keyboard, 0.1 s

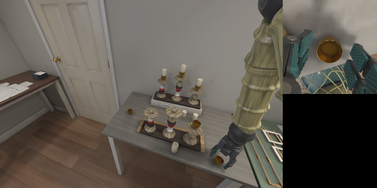R 429 644 305, 1 100 -1, 54 -1 -84, 62. Base. Camera 695, 0 58 82, 100 0 0

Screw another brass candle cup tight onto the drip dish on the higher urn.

> f4
